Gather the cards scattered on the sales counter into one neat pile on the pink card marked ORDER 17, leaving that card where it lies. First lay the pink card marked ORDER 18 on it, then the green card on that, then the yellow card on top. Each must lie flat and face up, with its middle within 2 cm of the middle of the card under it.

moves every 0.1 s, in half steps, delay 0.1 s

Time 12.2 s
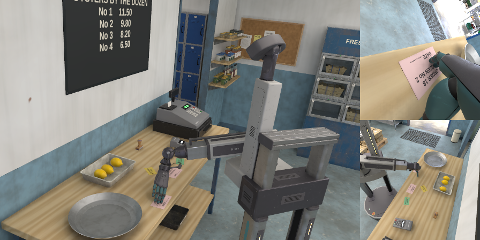C520 R498747618477597509504510401093t515463605i521631599m504633603r487632599l468624577e529690645

R501504454
R501502466503498501500i501499500m500497502
R500502478
R501502490503498501500m501496502
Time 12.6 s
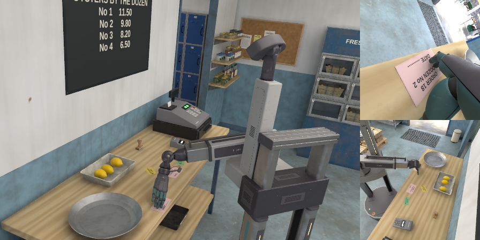C520 R498747609477597508506510401093t515463605i521630599m504633603r487632599l468624577e529690637

R501502497
hold
hold
R501492502m502498502
R499482503i500501500
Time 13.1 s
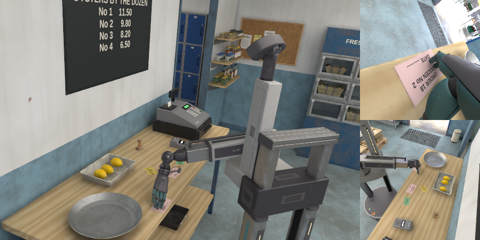C520 R498747607477597508506509401093t515463605i521630599m503632603r487632599l468624577e529690636

R499482510m501500501
R499492517500500500500m499502499
R500498529
R498498537
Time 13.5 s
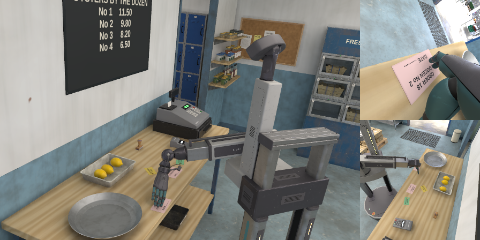C520 R498745609477597509506510401093t515463605i522631599m505631604r487632599l468624577e528688637

R498498537m500501499
R498498533
R498498523
R499498513
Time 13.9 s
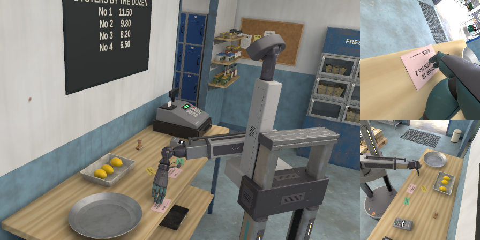C520 R497745616477597509506510401093t515463605i522631599m504632603r487632599l468624577e528688643

R500498507
hold
hold
R501506509
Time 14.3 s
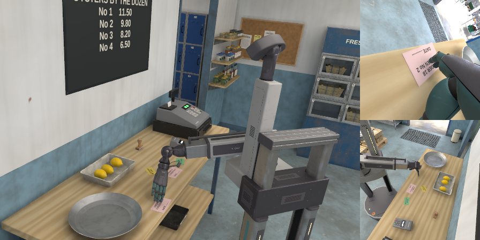C520 R497745618477597509506510401093t515463605i522631599m504632603r487632599l468624577e528688644

R499514513
R499512510498502501500
R501508504
R501504497
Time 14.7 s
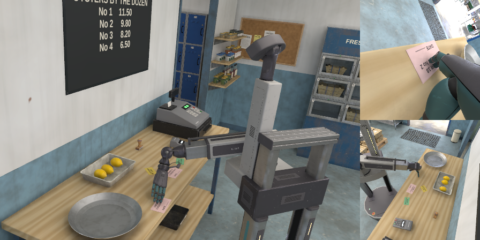C520 R497747619477597508505510401093t515463605i522631599m504632603r487632599l468624577e528690645

R500500488
R501500476
R500500467i500499500m500499500
R499500462
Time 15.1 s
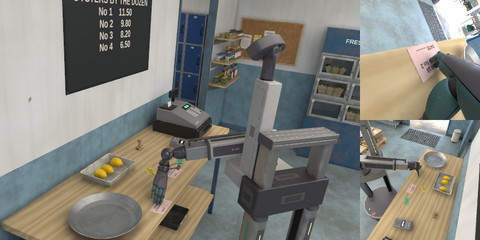C520 R497747615477597508505510401093t515463605i521631599m504633602r487632599l468624577e528690643

R501500461
R502500463
R501500466m500500501
R501500476
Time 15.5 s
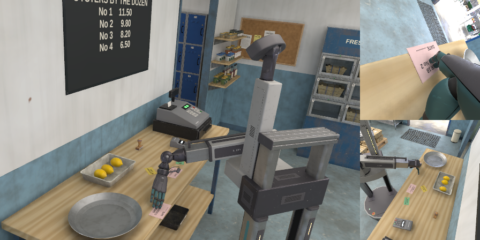C520 R496747606477597508505510401093t515463605i521630599m504632602r487632599l468624577e527690636

R500500486
Ri500500501
R500498500
hold
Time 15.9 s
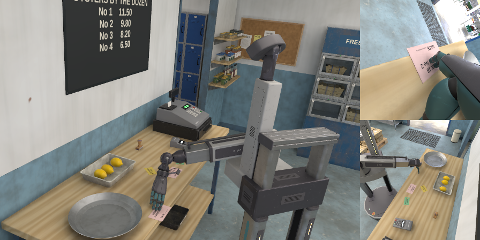C520 R496747603477597508505509401093t515463605i521631599m504633602r487632599l468624577e527691632

Rm501498501
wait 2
R506500498
R513500494
R516500492
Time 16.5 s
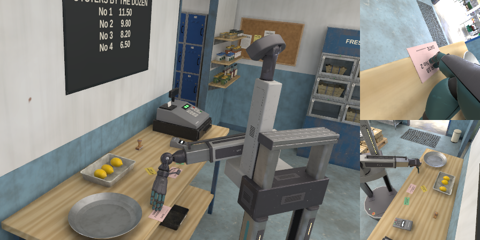C520 R497747603477597508505509401093t515463605i521631599m504632603r487632599l468624577e527690632

R514498493
R508490497i501499500
R503480501
R501460502i500500499m500501500
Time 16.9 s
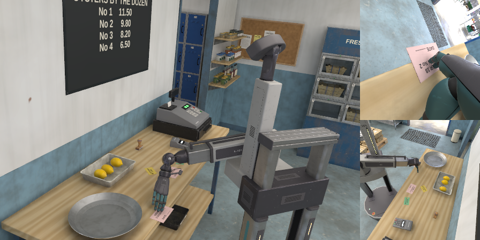C520 R499746601477597508505510401093t515463605i521630599m504631603r487632599l468624577e530690630

R501448502
R501464502
hold
R499498503
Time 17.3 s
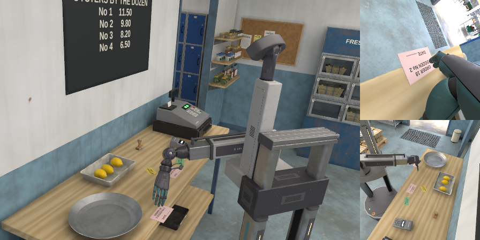C520 R499738601477597508505510401093t515463605i521630599m504632603r487632599l468624577e530683630

hold
Ri500500501
R502498503t500502502i499497504m499494503r500499501
Rt500509509i497489511m499467512r499482511l500494507
Rt500518515i495480516m500432506r500438514l503467524
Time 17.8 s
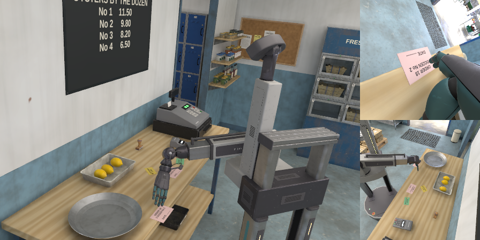C520 R499738601477597508505510401093t515463605i521630600m504631604r487632599l468624577e530683630

Rt501522513i496482513m502419483r502416494l508432519
Rt500518508i497484509m503440472r504424467l512423491
Rt499511503i499491504m502474480r504459466l511444472
Rt500505501m501494492l506477478
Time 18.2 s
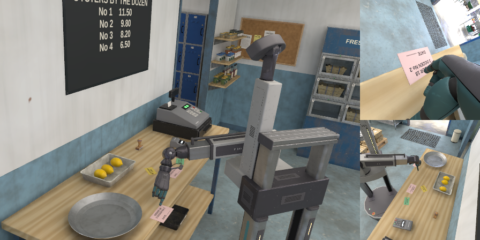C520 R499738601477597508505510401077t516485621i516608616m505545597r489546599l475557598e530683630

Rt499501500m500497496r501497494l503493488
R501498502500498500500t500502500i500498501r500499498l502497493
R502498499501492504500t500505500i500495502
R505498497500484512500t500508499i500492502
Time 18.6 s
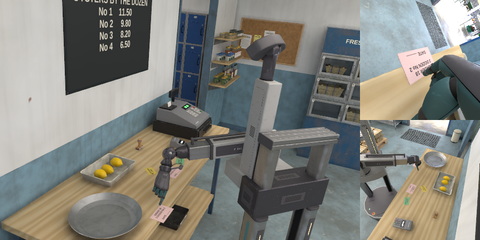C520 R499738601476597508507510401064t515491623i516603619m506537587r491532579l481532572e530683630

R507496493502472521500t500510499i500491502
R509496489500462526500t500509499i500491501
R512496485501456531500t500509495i500492496
R511496483500456533500t500510488i500491491
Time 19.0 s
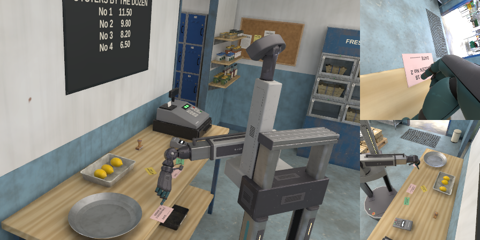C520 R500738599462593503524513404048t515502622i516593621m506536587r491532578l481532571e533683629

R511494483500458533500t500510487i500491487
R512494482502458532500t501510489i501490488
R512496482503458534500t501509493i501490492
R512498482501458535500t501509496i501490497
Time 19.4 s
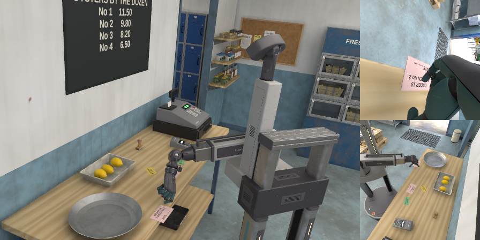C520 R502736593440579486552526418026t516516607i516578607m506536587r491532578l481532571e540684628

R512498482501458535500t501510497i501491499
R512496482503460534500t501506499i501495500
R515498483503460534500i501495500
R517500482503460537500t500501500
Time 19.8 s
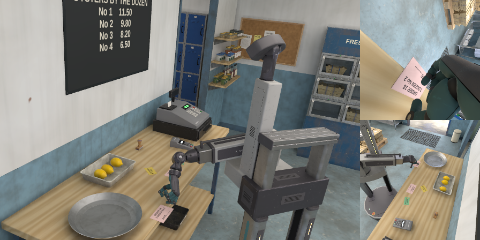C520 R503736588429564469565541435012t517526604i517569605m506536587r491532578l481532571e544686627

R517502482504460538500t500501500
R517502482504462538500t500503500
R520504482503462537500t500503499i500495498m500500499r500499498l501500499
R520506482504462538500t500500499i500499500m501500500r500500499l501500500
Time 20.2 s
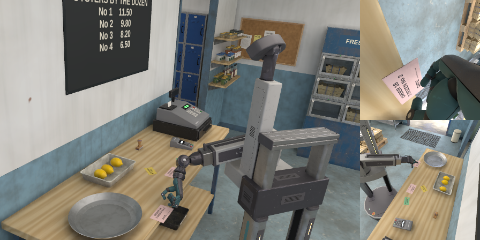C520 R507735583426544449566561457008t517528604i518566605m506536587r491532578l481532571e549689626

R522506483505462540500t500501500i500501500m501500500
R523508485505464540500m500500501
R523510485504464538500m499500500
R523516485505466537500
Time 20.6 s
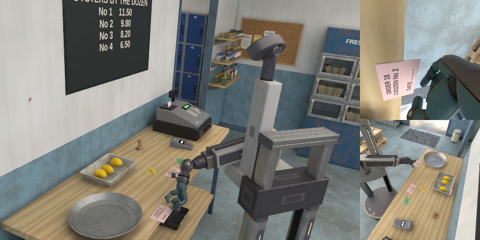C520 R512737578433525430555580477006t517530604i518566605m507536587r491532578l482532570e555693626

R521532488505472530500t500499500
R514544493503480522500
R508540497502490513500
R506528501502496506500
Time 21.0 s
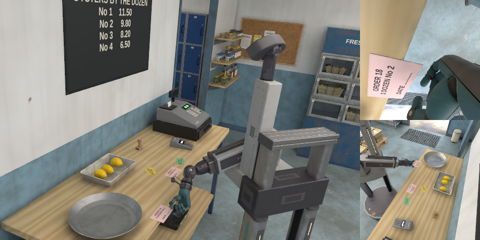C520 R516743574445514418538592490007t517530604i518566605m506536587r491532578l482532570e558701625

R502512503
hold
hold
hold
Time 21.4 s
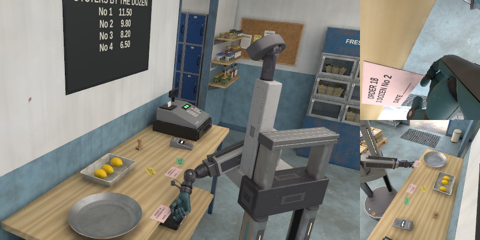C520 R517747574446513417536593491007t517529604i518566605m506536587r491532578l482532570e559704625

R494498499499504498500
R485498495499510498500
R480498494502514499500
R480498494502516499500
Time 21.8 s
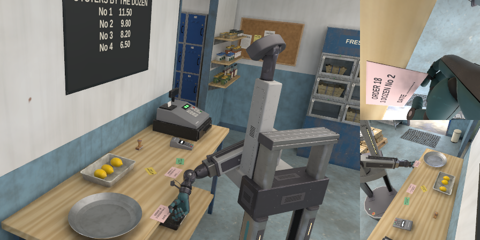C520 R514747573442513419536593489007t517529604i518566605m506536587r491532578l482532570e558704624

R480498494500516500500
R482498495500514500500
R486498497500510500500
R493498500500506500500
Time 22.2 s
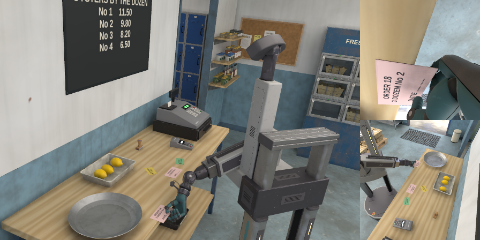C520 R509747572434514426535593486007t517529604i518566605m506536587r491532578l482532570e557704620

R498498501
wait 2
Rt500503500i500497500
Rt500505500i500495499
hold
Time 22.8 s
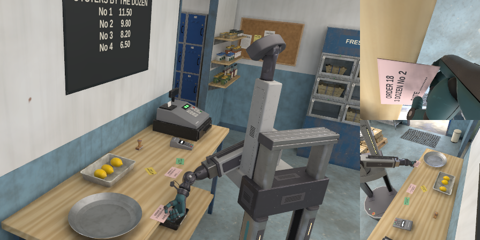C520 R509747572433514427535593485006t517530604i518565605m506536587r491532578l482532570e557704619

Ri500495499
Rt500502500i501495499
hold
Rt500502500i501496499
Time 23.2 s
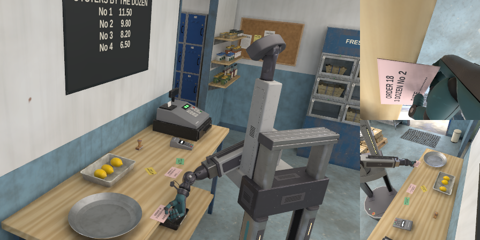C520 R509747572433514427535593485000t517535604i519558604m506536587r491532578l482532570e557704619

Rt500503500i500496499
Rt500503500i500496499
Rt500504500
hold
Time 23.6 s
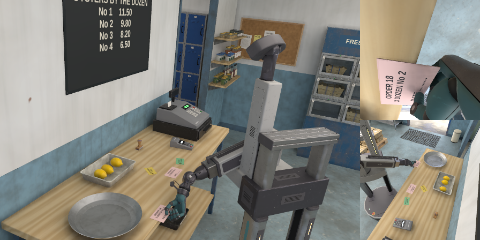C520 R509747572433514427535593485000t517538604i520554603m506536587r491532578l482532570e557704619

hold
Rt501501498i501497498m500500499
Rt501503497i501495497m500499496r500499496l501500497
Rt501506495i501493495m501498496l502499496
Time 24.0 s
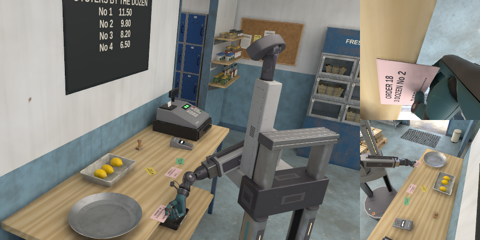C520 R509747572433514427535593485000t517539604i520554603m506536586r491532578l482532570e557704619

Rt501506496i501494496m501498496r500499496
Rt501507496m500498496r500499496l502500496
Rm500498496r500499496l502500496
Rm500499496r500499496l501500496
